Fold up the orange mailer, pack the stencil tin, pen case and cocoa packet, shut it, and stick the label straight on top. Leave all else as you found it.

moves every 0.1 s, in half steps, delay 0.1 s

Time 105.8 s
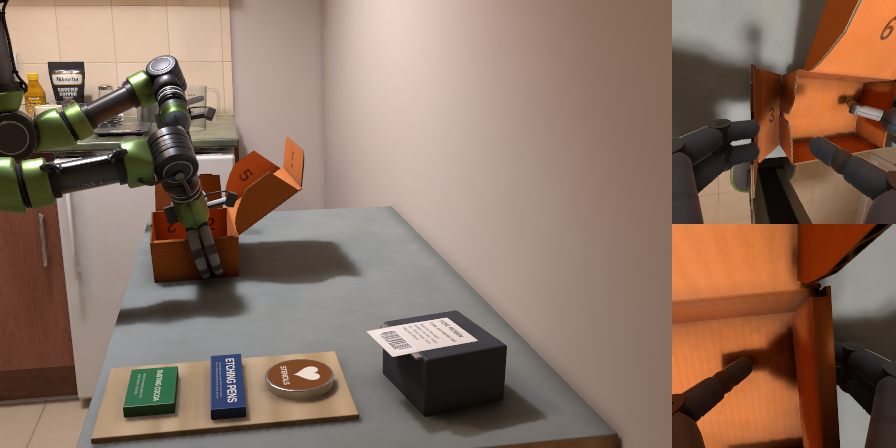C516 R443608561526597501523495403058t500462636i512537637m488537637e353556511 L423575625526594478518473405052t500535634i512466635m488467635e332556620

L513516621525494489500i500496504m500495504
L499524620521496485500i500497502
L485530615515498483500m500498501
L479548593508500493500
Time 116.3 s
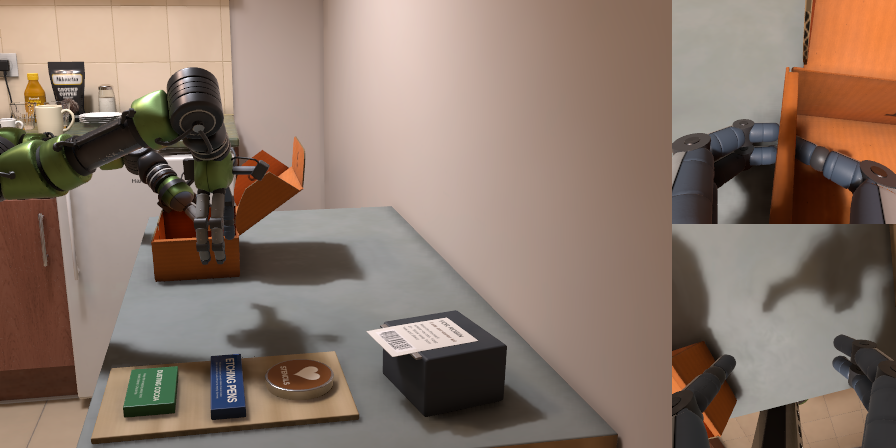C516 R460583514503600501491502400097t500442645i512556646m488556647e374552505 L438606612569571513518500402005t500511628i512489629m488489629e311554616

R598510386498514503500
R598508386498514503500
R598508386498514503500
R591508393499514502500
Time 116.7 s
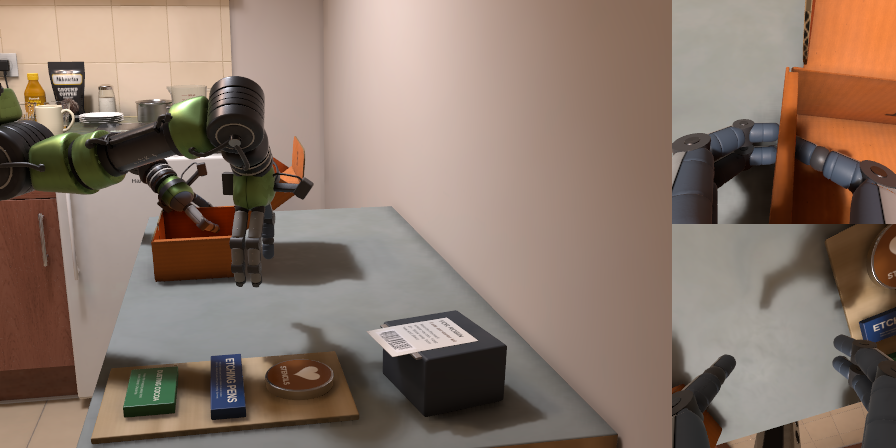C516 R477585494501600501483501401097t500442645i512556646m488556647e391544498 L438606612569571513518500402005t500511628i512489629m488489629e311554616

R564506423
R532502459
R509498487498502499500
hold
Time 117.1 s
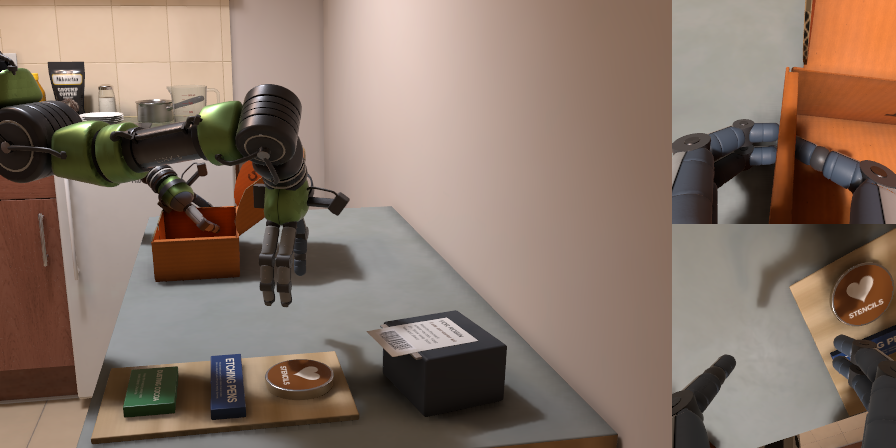C516 R485586484500600501479501402097t500442645i512556646m488556647e399538492 L438606612569571513518501402005t500511628i512489629m488489629e311554616

hold
hold
hold
hold
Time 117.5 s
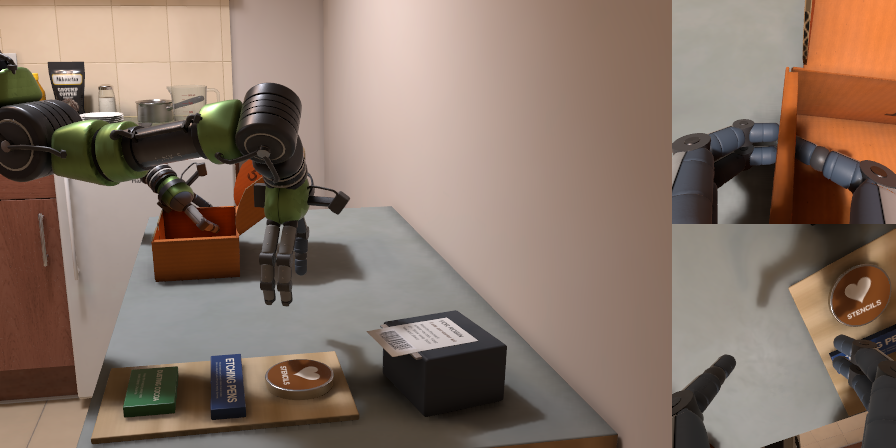C516 R485586485500600500479500402097t500442645i512556646m488556647e399538493 L438606612569571513518501402005t500511628i512489629m488489629e311554616

L497500500
R496498502
L496500502
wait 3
Rt500499500i500501500m500501500
Rt500494501i500506501m500506501
Rt500488501i500512501m500512501
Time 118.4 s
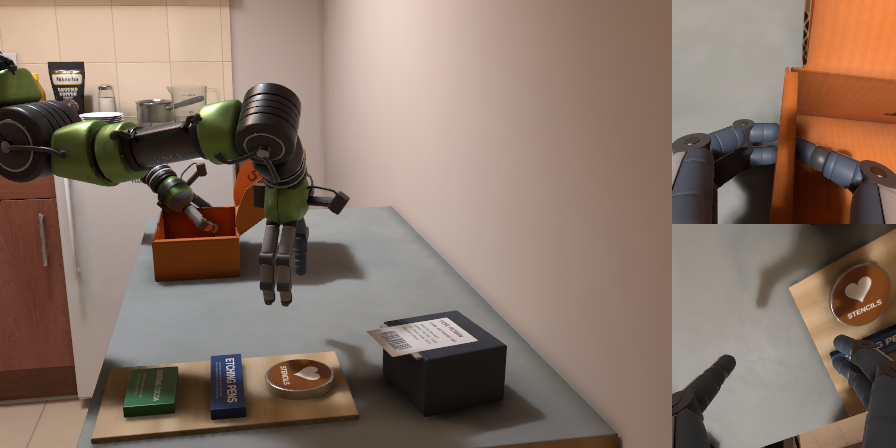C516 R485586485500600500479500402098t500442645i512557647m488557647e399539493 L438606612569571513518501402005t500511628i512489629m488489629e311554616

Rt500488500i500515500m500513500
Rt500488499i500512499m500512499
hold
hold
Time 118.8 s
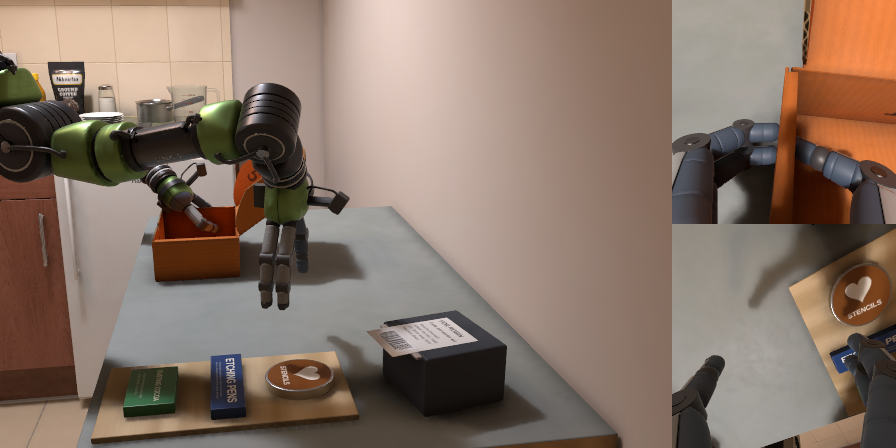C516 R485586485500600500479500402126t500427646i512573647m488572647e399539493 L438606612569571513518501402005t500511628i512489629m488489629e311554616

hold
hold
B500496500
B500485500
B500470500
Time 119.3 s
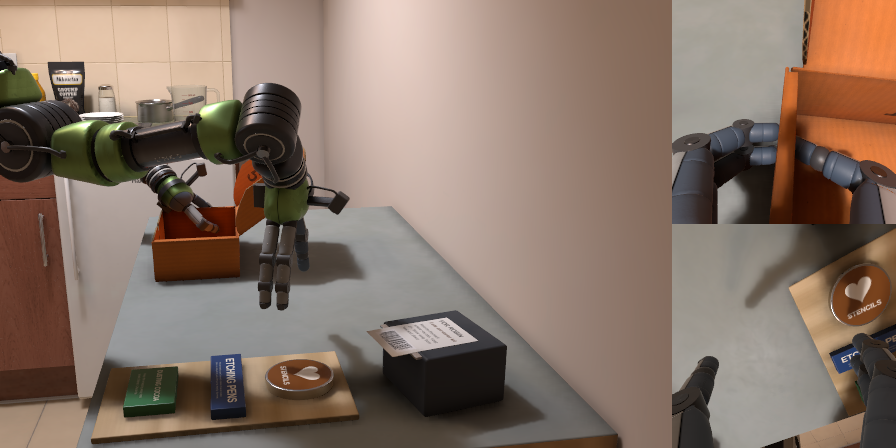C516 R485586484501600500479500402126t500425645i512574646m488574646e399539490 L438606612569571513518500402005t500511628i512489629m488489629e311554614

Lt500493495i500505498 B500458500
Lt500492495m500506498 B500451500
Lt500491494i500506497m500507497 B500451500
Lt500494497i500504499m500505499 B501457500
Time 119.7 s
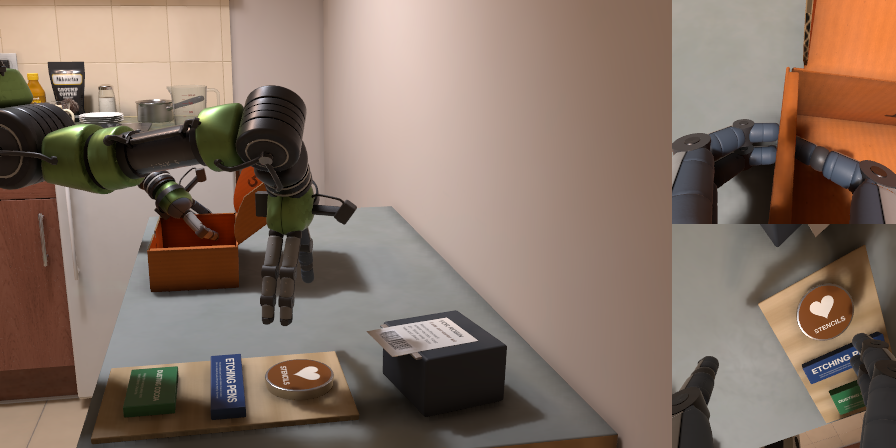C516 R488586465500600500479500402126t500425645i512574646m488574646e403539471 L441606593569571513518501402005t500511628i512489629m488489629e315554594

Lt500494496 B501468500
B500484500
Li500505498
L497500508
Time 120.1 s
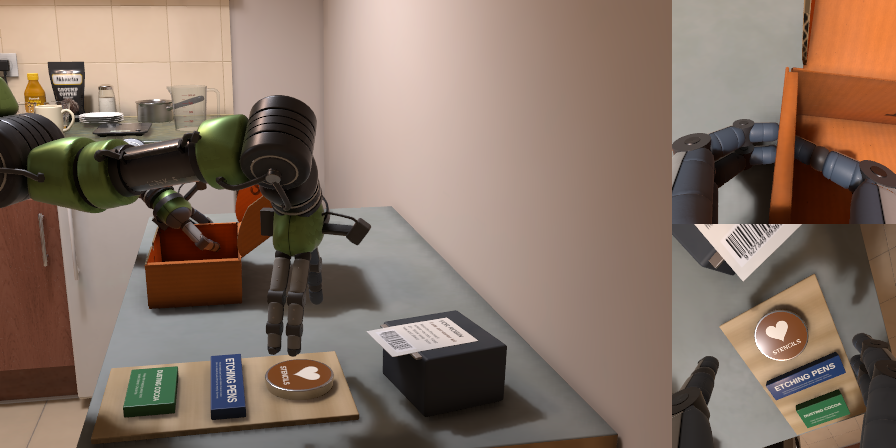C516 R491586453500600500479501402126t500425645i512574646m488574646e404539462 L444606581569571513518501402005t500511628i512489630m488489630e316554585

hold
hold
Lt500492495m500505497
Lt500491494i500506497m500506497
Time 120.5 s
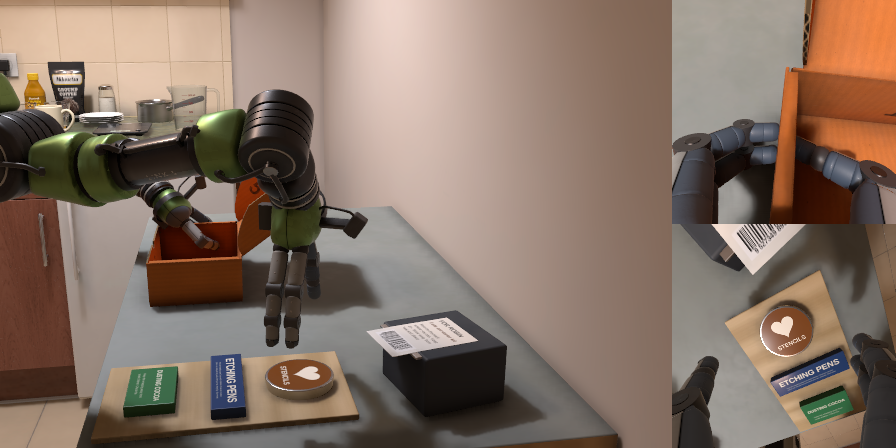C516 R490586455501600500479500402126t500425645i512574646m488574646e404539463 L443606583569571513518500402005t500511628i512489630m488489630e316554586

Lt500493496i500504498m500504498
hold
hold
hold
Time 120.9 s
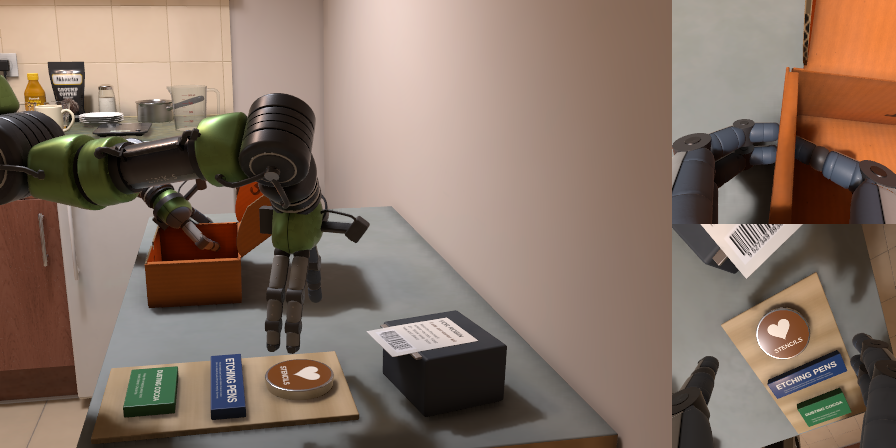C516 R490586454500600500479500402126t500425645i512574646m488574646e404539462 L444606582569571513518501402005t500511628i512489630m488489630e316554586

hold
L498498499500500500500
Lt500497500i500501501m500501501
Lt500511512i500487513m500487513
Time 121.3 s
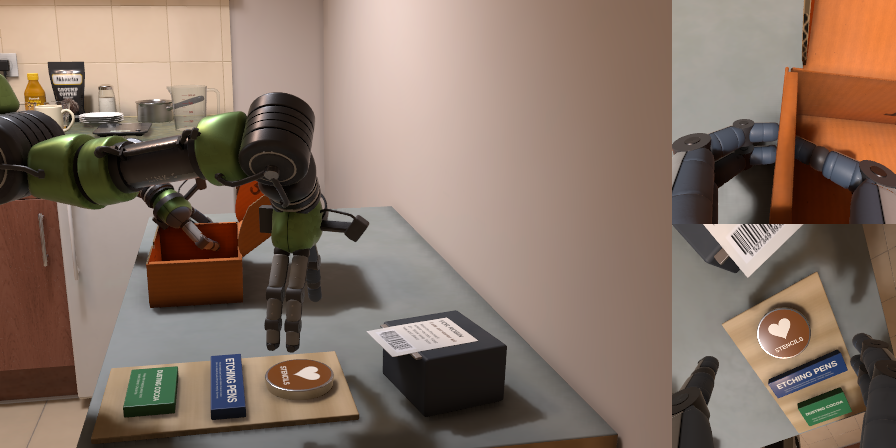C516 R490586454500600500479500402126t500425645i512574646m488574646e404539462 L444606582568572513518501402005t500511628i512489630m488489630e316554586

L499500502t500537521i500461520m500461520
Lt500558516i500446515m500446515
Lt500554506i500450505m500450505
hold
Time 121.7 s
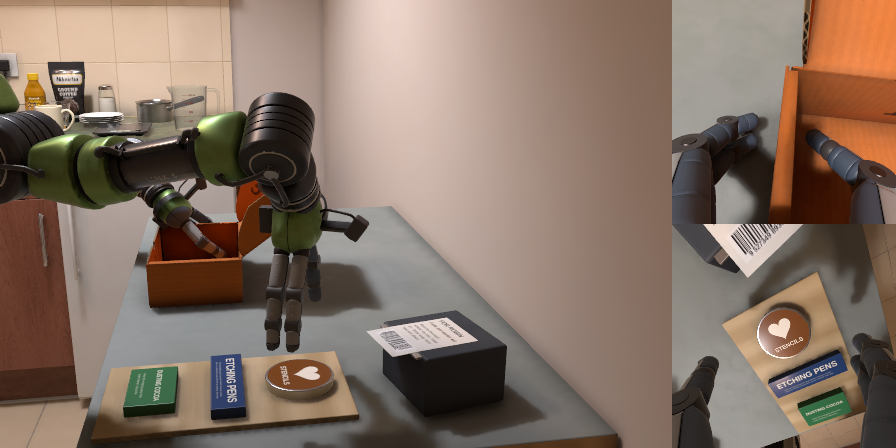C516 R490586454501600500479500402126t500425645i512574646m488574646e404539462 L444606582569572513518501402087t500552649i512448650m488448650e317554586

Li500486497m500486497
hold
Rt500501500i500498500m500498500 Lt500501500i500499499m500499499
R499506502t500510500i500490500m500490500 L497492500498500503500t500491500i500509500m500508500
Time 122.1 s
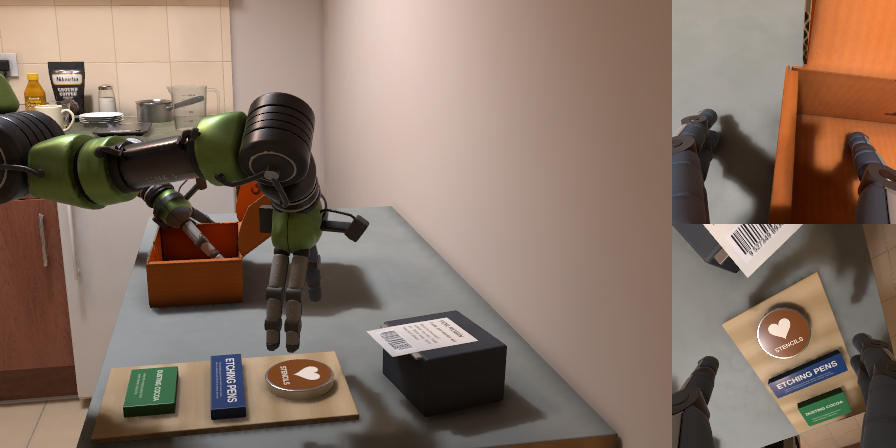C516 R490586454500600500479500402126t500425645i512574646m488574646e404539462 L444606582568572513518501402126t500575645i512427647m488427647e317554586

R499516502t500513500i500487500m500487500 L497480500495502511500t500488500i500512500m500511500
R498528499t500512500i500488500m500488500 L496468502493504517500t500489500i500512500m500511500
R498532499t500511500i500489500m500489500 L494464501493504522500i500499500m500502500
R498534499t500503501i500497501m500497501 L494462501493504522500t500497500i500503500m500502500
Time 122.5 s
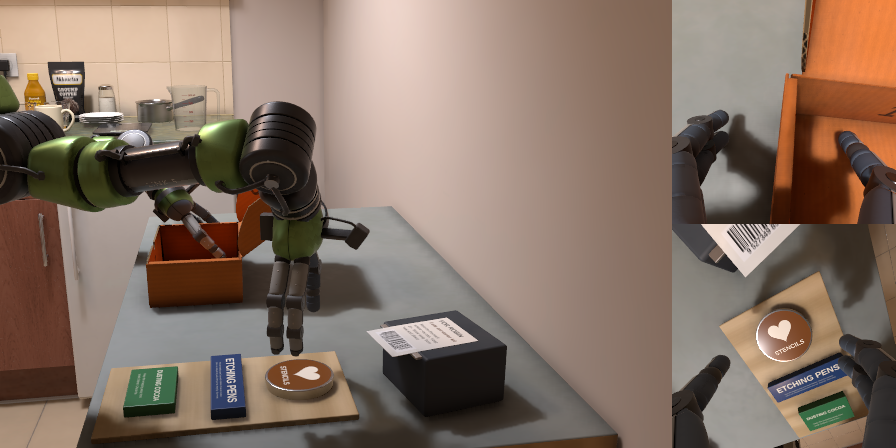C516 R490590454500600500479500402103t500439646i512559647m488560647e404539462 L443602582563577510517499401107t500563646i512439647m488438647e319555586

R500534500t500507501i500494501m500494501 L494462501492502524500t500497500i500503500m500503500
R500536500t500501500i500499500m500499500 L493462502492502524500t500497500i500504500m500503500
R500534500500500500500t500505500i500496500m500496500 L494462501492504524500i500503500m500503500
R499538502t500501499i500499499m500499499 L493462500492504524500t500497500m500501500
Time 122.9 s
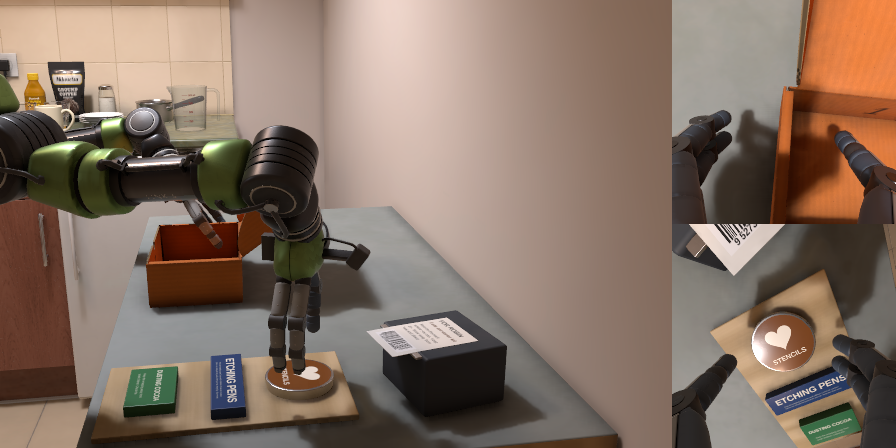C516 R491596454500600500479500402095t500443646i512555647m488555647e404538462 L442596582552586505515497401102t500560646i512441647m488440647e325556586

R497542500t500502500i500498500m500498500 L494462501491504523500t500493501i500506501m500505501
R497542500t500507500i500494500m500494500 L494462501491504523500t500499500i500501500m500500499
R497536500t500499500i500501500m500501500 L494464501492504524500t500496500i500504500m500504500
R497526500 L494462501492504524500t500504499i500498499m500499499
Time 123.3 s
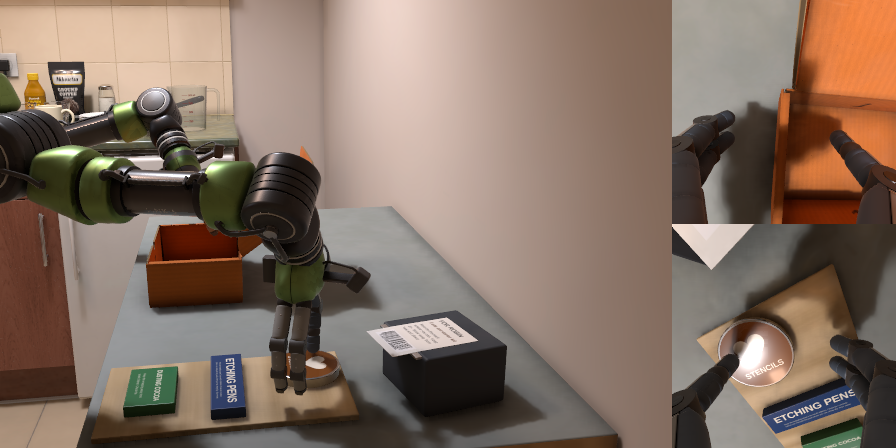C516 R491603454500600500479500402086t500448646i512552647m488552647e405538462 L441590581540592500514494401096t500556646i512444647m488443647e332556587

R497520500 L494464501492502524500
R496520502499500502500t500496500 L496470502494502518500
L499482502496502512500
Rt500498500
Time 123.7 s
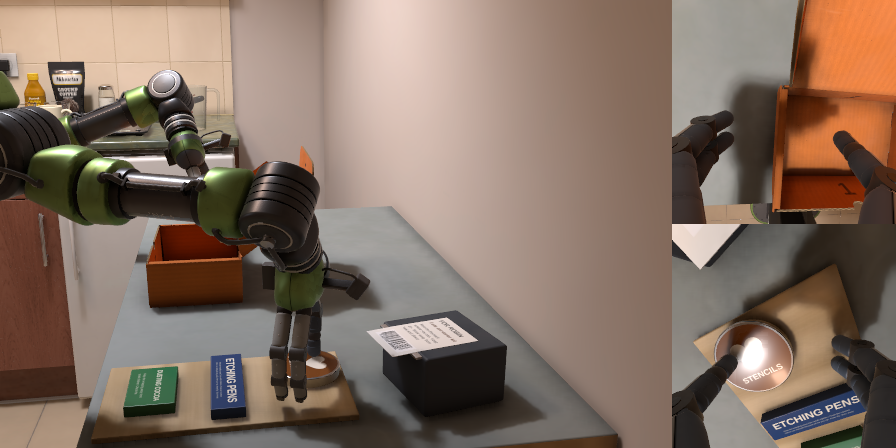C516 R491603454501600502479503402094t500443645i512555647m488555647e405537461 L440585581529595496513492401100t500559645i512442646m488442647e339556588

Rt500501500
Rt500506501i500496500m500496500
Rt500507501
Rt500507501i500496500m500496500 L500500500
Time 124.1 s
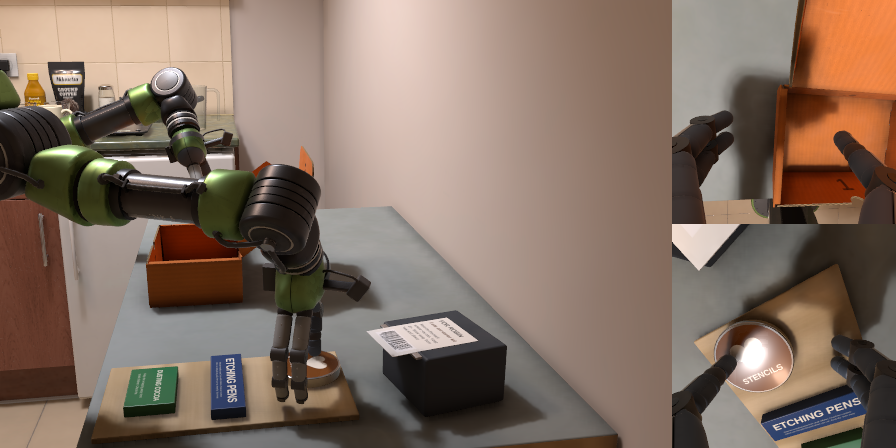C516 R491604454501600503480503402091t500444645i512552647m488553647e406537461 L440585581528596496513492401100t500559645i512442646m488442647e340556588

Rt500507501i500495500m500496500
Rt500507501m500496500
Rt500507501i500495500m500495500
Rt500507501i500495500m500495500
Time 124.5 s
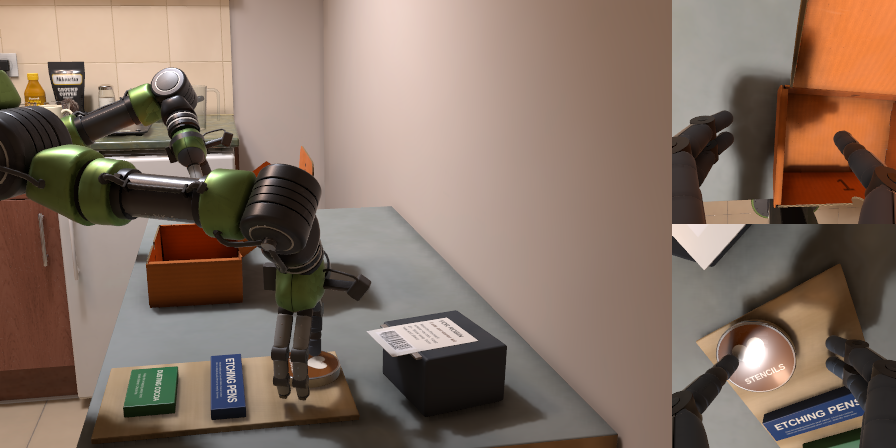C516 R491604454501600503480503402085t500446645i512548647m488548647e406537461 L440585582528596496513492401100t500559645i512442646m488442647e340556588

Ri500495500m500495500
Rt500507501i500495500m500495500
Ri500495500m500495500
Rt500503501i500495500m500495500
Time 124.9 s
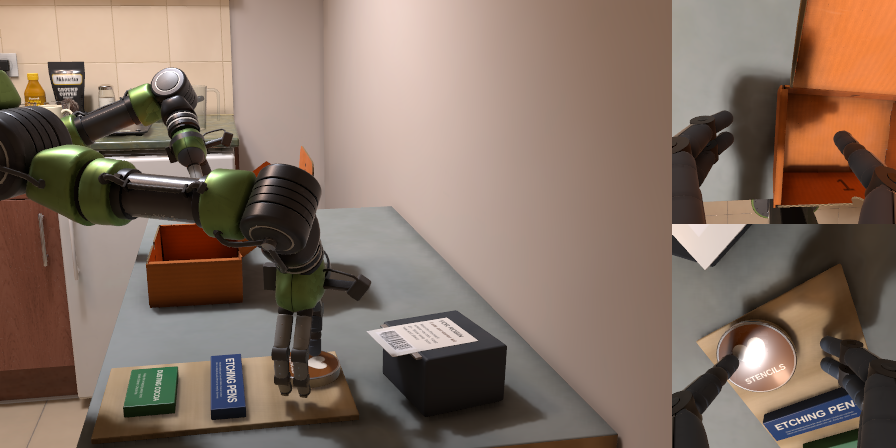C516 R491604455501600503480503402079t500446645i512542647m488543647e406537461 L440585582528596496513492401100t500559645i512442646m488442647e340556588

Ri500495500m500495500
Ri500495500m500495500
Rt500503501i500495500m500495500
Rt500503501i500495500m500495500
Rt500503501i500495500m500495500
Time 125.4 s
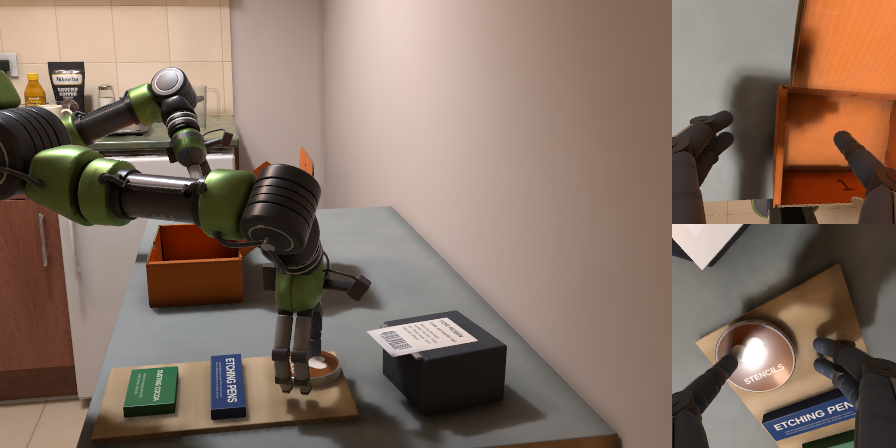C516 R491604454501600503480503402074t500445645i512535647m488536647e406537461 L440585581528596496513492401100t500559645i512442646m488442647e340556588

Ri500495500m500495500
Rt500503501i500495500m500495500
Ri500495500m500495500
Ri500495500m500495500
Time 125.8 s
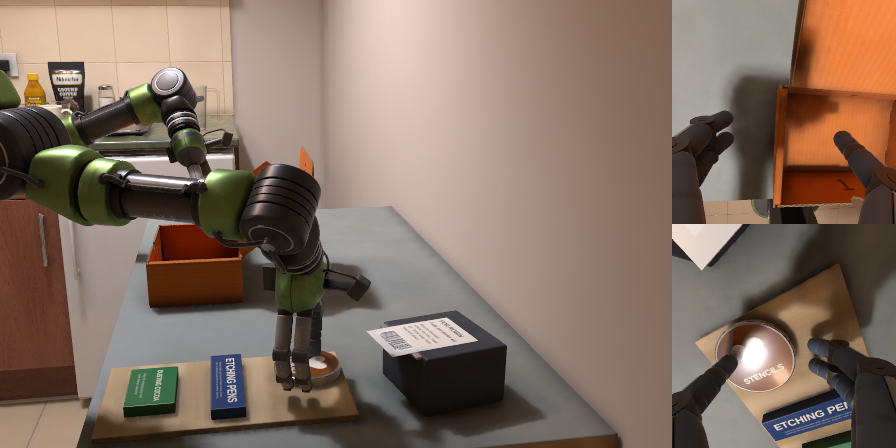C516 R491604454501600503480503402069t500445645i512530647m488531647e406537461 L440585581528596496513492401100t500559645i512442646m488442647e340556588

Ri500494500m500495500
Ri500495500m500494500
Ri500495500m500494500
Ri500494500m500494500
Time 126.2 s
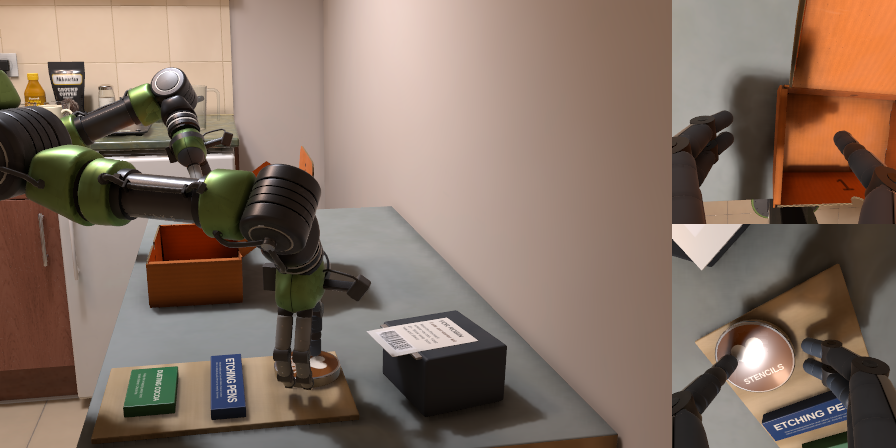C516 R491604454501600503480503402063t500445645i512524647m488524647e406537461 L440585581528596496513492401100t500559645i512442646m488442647e340556588

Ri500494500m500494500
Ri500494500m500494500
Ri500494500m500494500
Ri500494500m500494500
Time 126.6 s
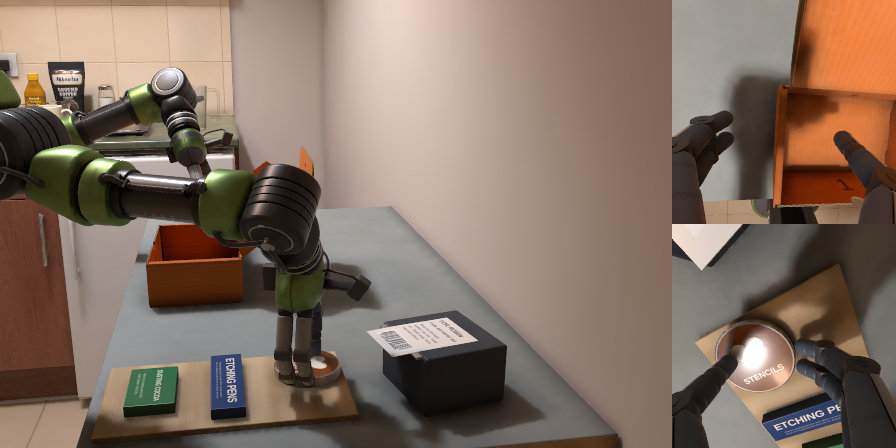C516 R491604454501600503480503402056t500445645i512518647m488518647e406537461 L440585581528596496513492401100t500559645i512442646m488442647e340556588

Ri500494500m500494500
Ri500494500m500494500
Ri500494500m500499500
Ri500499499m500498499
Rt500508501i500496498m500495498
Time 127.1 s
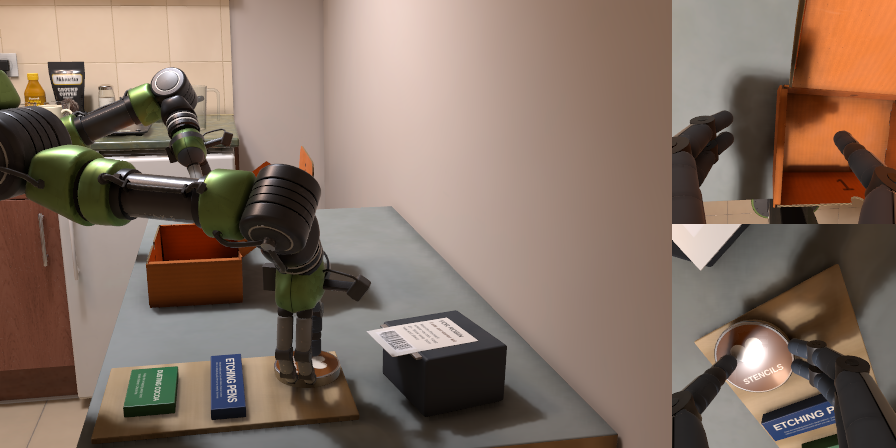C516 R491604454501600503480503402052t500444645i512512647m488514647e406537461 L440585581528596496513492401100t500559645i512442646m488442647e340556588

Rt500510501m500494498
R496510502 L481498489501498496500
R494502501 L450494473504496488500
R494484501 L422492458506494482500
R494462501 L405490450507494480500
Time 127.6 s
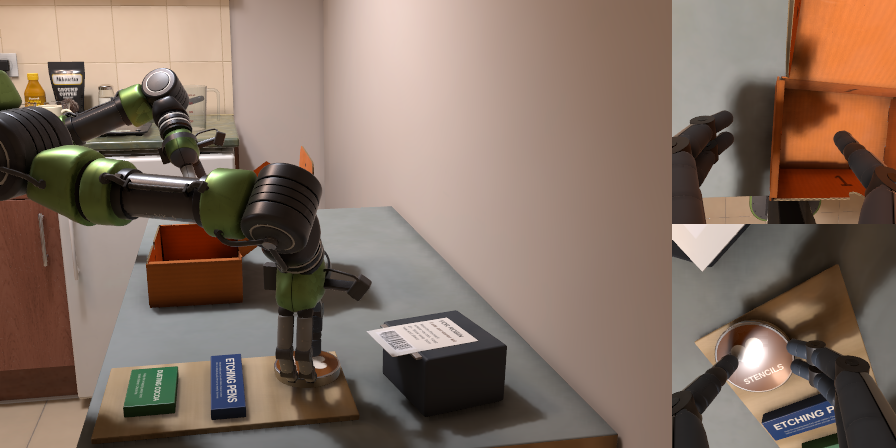C516 R491603454500600502480502402044t500449645i512510646m488512646e405538461 L434585578533594498514493401100t500559645i512442646m488442647e330556587

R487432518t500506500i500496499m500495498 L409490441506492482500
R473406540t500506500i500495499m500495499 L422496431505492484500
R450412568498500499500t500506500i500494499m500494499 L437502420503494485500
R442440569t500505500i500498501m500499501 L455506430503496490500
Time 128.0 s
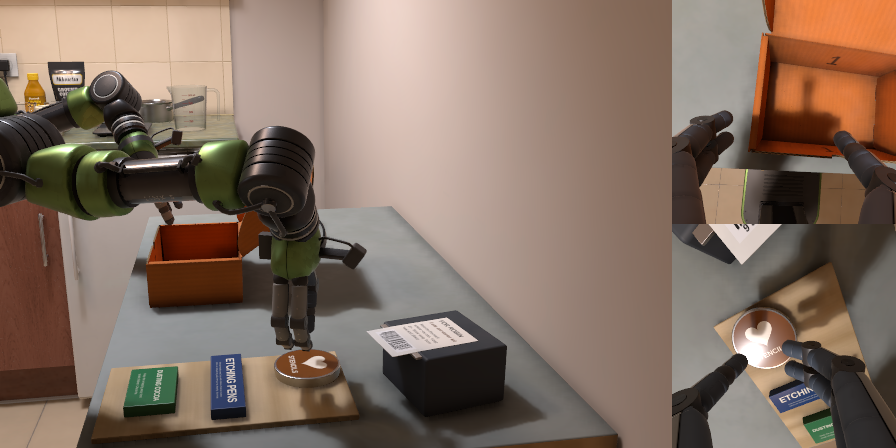C516 R488591459501600500479500402031t500457645i512505645m488506645e401541465 L421584567542591503518495402100t500559645i512442646m488442647e310553589

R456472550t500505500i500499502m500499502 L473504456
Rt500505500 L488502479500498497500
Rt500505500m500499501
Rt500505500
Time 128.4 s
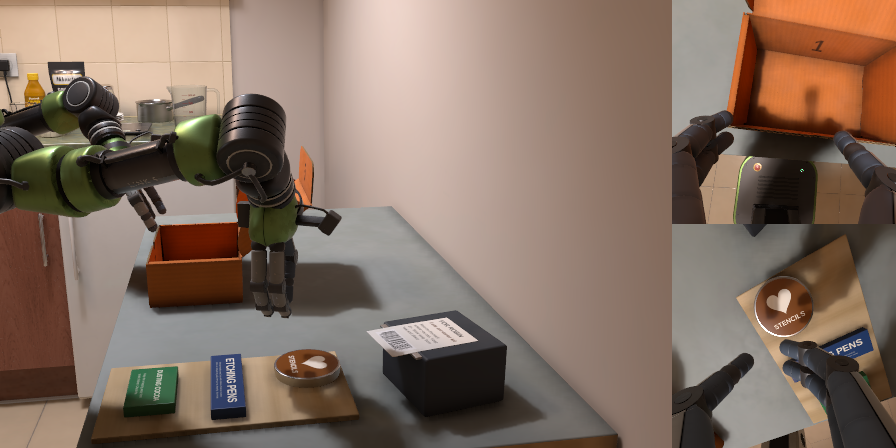C516 R482587465501600500479500402025t500462645i512504647m488505647e396545468 L418584561544589504519495402100t500559645i512442646m488442647e307552592

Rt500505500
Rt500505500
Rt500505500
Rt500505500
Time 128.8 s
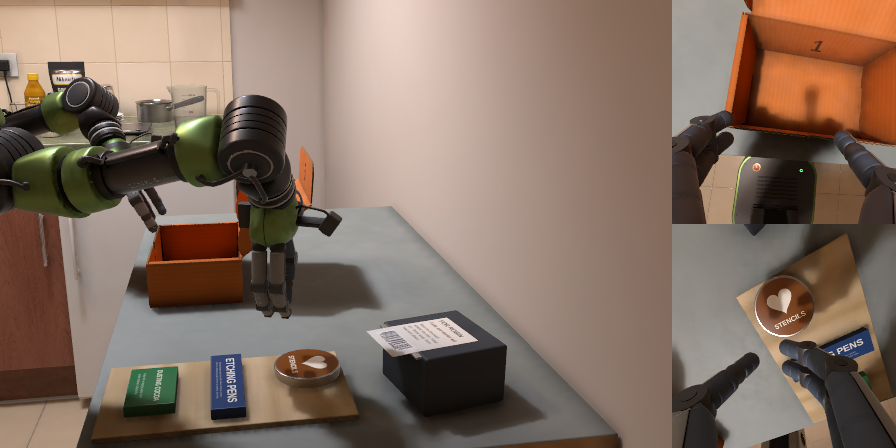C516 R482587465500600500479500402019t500468645i512504647m488504647e396545468 L418584561544589504519495402100t500559645i512442646m488442647e306552592

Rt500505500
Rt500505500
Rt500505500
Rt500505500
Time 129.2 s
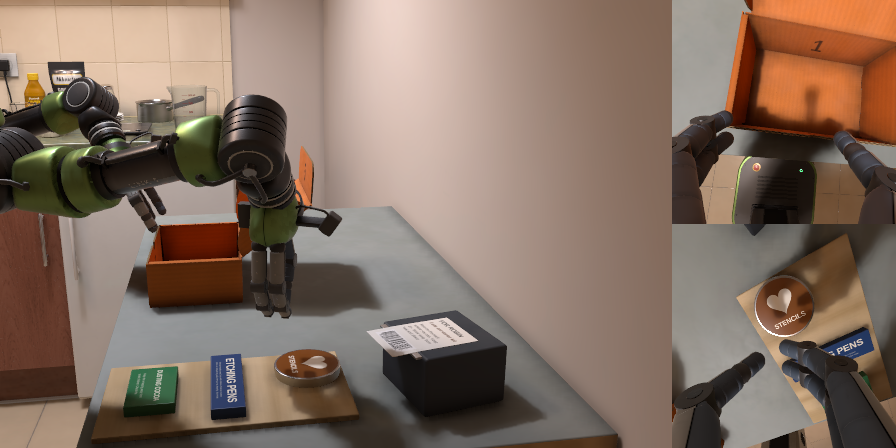C516 R483587465500600500479500402013t500474645i512504647m488504647e396545468 L418584561544590504519495402100t500559645i512442646m488442647e307552592

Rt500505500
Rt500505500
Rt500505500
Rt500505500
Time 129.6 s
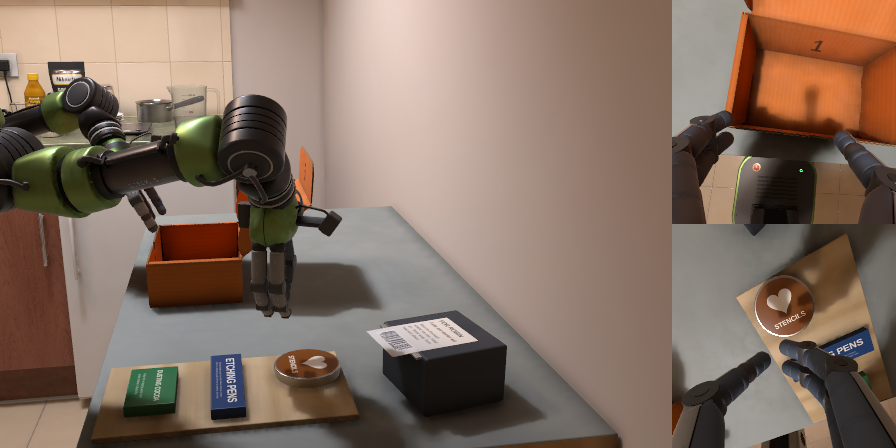C516 R483587465500600500479500402007t500480645i512504647m488504647e396545468 L418584561544590504519495402100t500559645i512442646m488442647e307552592

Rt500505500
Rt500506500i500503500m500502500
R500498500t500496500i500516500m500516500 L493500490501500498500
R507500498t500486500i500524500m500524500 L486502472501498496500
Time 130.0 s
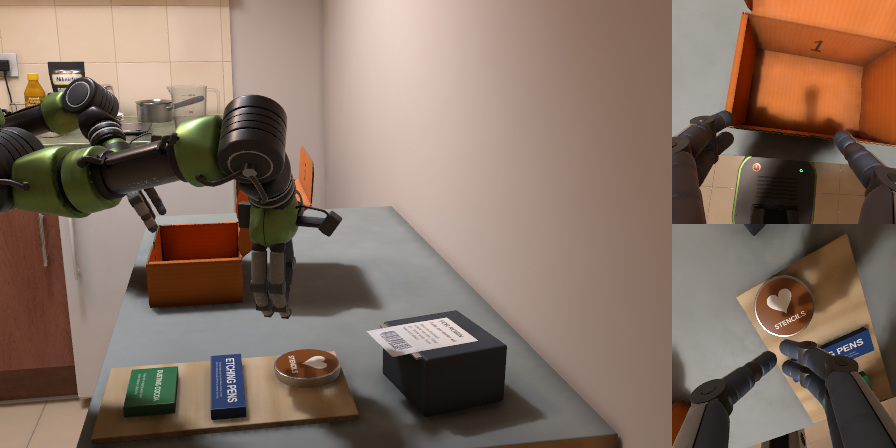C516 R483587465500600500479500402005t500485646i512507647m488507647e396545468 L418584561545589504519495402100t500559645i512442646m488442647e306552593

R512502497t500477500i500529500m500529500 L479504455502496494500
R515504496t500474500i500530500m500530500 L475506447502496494500
R515504496t500472500i500530500m500530500 L473506443502496494500
R515504496t500478500i500524500m500524500 L473506443502496494500
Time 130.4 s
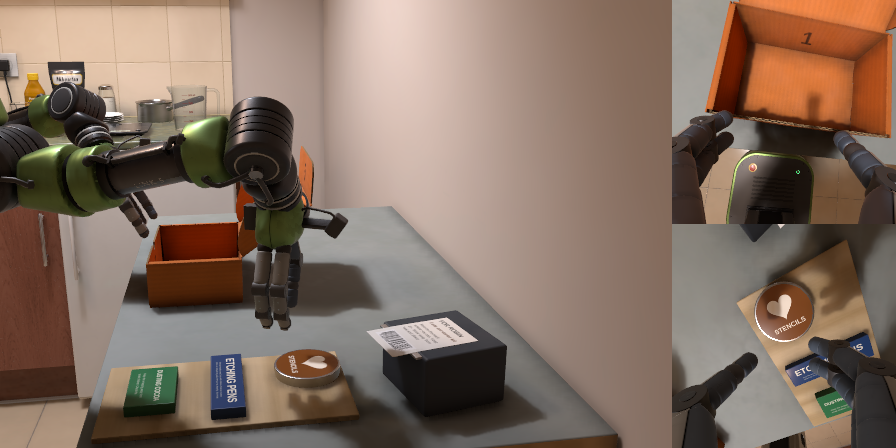C516 R485588464500600500479500402067t500457646i512541647m488541647e398543467 L415585553547588506521496402100t500559645i512442646m488442647e305551598

R515502496i500515499m500515499 L477512451
R515502496 L486522462501498496500
R514502495 L495534476
R514502495 L505546489
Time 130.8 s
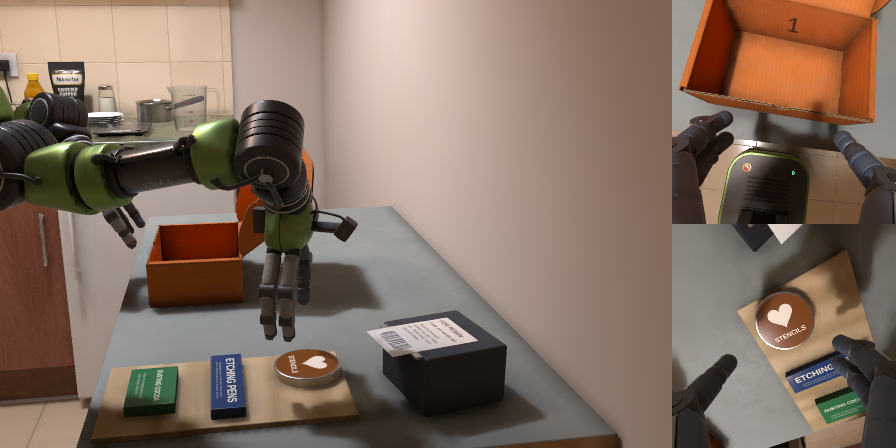C516 R488589464500600500479500402095t500443646i512556647m488556647e400542466 L412588546549587508523496403100t500559645i512442646m488442647e307551603

R515502493 L514552498
R516504495 L516556502
R514506495 L515544503
R511506498 L508528503
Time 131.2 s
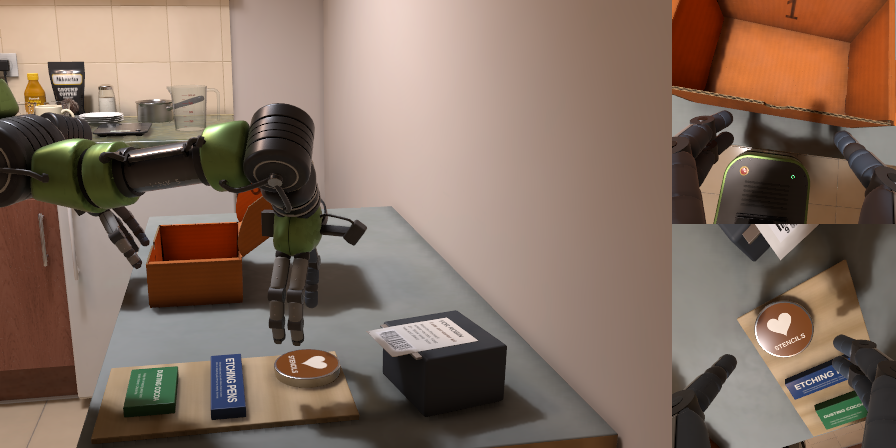C516 R491590463500600500480500402096t500443646i512556647m488556646e403540466 L415597545549587508523496403100t500559645i512442646m488442647e308551602

R506508499
R502512501
R499516502 L497500500
R499516502
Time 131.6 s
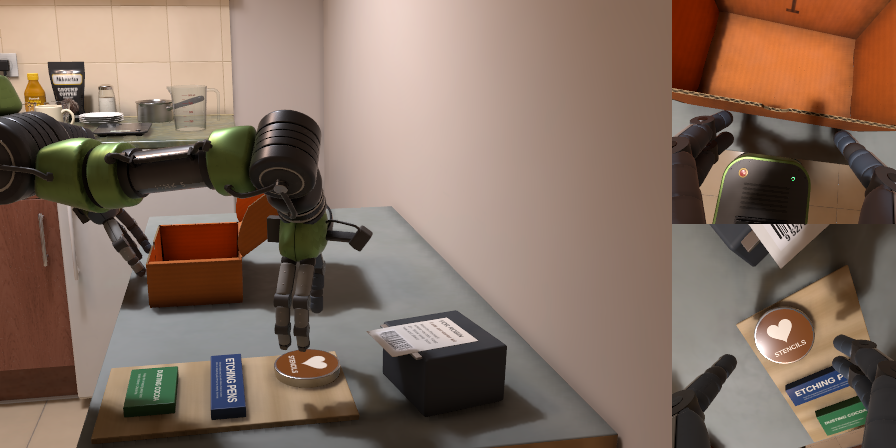C516 R492592462500600500479500402096t500443646i512556647m488556646e404539466 L415599546549587508523496403100t500559645i512442646m488442647e308551601

R497518500
R497518500
R497518500
R497516500
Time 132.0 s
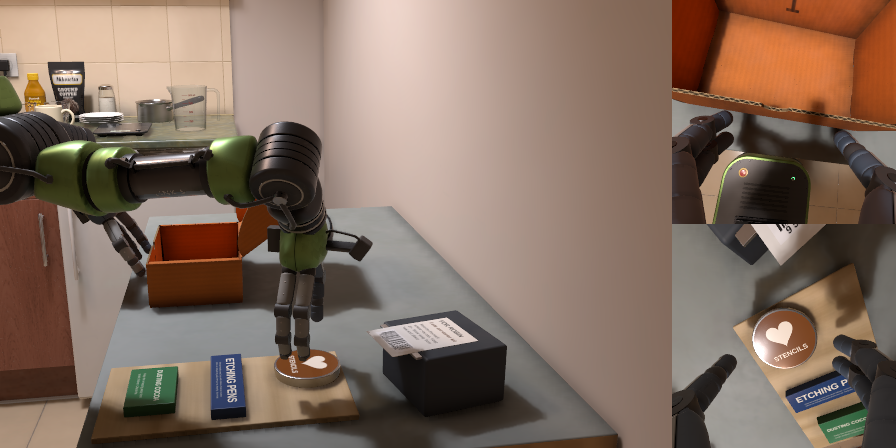C516 R492595462500600500479500402096t500443646i512556647m488556646e404539466 L415599546549587508523496403100t500559645i512442646m488442647e308551601

R497512500
hold
hold
hold
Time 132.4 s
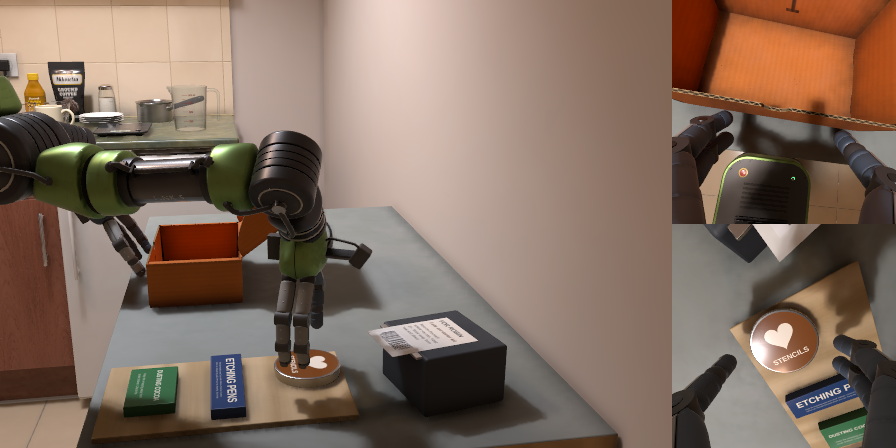C516 R492597462500600500479500402096t500443646i512556647m488556646e404539466 L415599546549587508523496403100t500559645i512442646m488442647e308551601

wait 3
L497498500
hold
hold
R499498502499500502500i500499500m500499500
R501502498t500501500i500498500m500498500 L499498502
R504508498t500506501i500495501m500495501
R504522498t500501500i500498500m500498500
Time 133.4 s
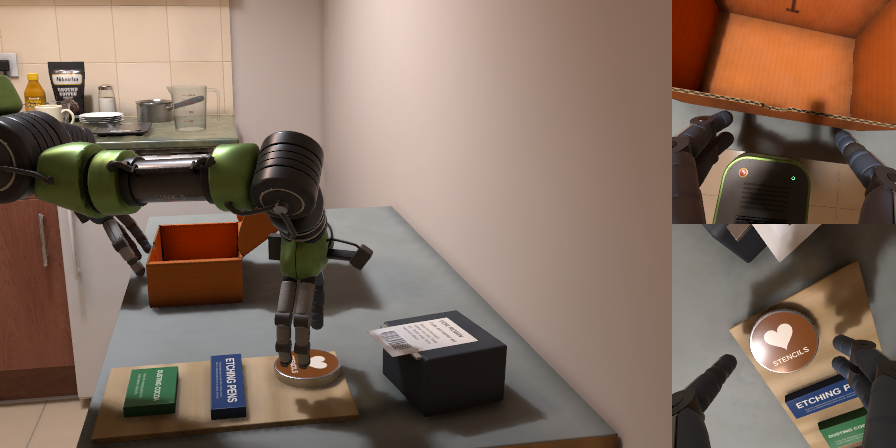C516 R492597462500600500479500402093t500444646i512555647m488555647e405539465 L415599546549587508523496403100t500559645i512442646m488442647e308551601

R500534500i500501500m500501500
R499538502i500502500m500502500
R499532502
R499522502
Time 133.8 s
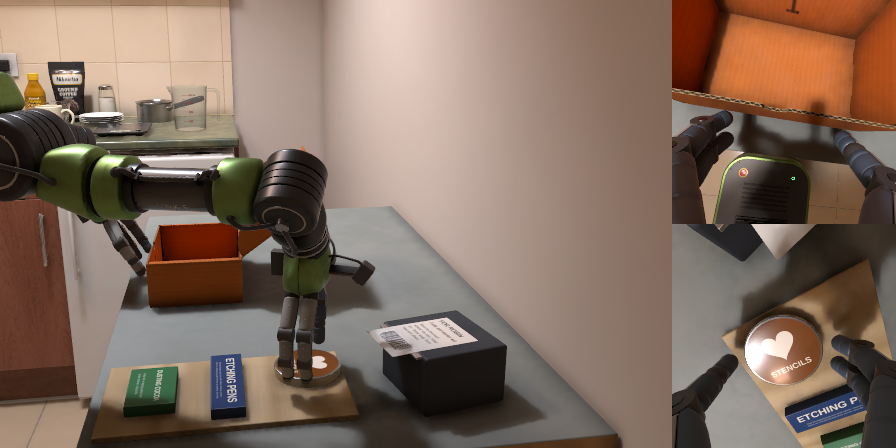C516 R492603462499600500479500402093t500445646i512555647m488555647e405538465 L415598546549587508523496403100t500559645i512442646m488442647e308551601

R497514500
R497506500
hold
hold
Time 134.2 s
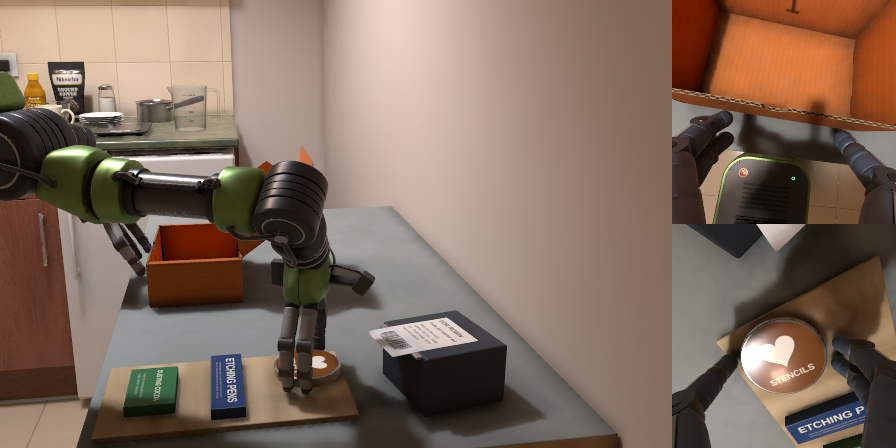C516 R492605462500600500479500402093t500444646i512555647m488555647e406538465 L415598546549587508523496403100t500559645i512442646m488442647e308551601

Rt500503500i500497500m500496500
Rt500504500i500496500
Ri500496500m500496500
Rt500504500i500496500m500495500
Rt500504500i500496500
Ri500496500m500495500
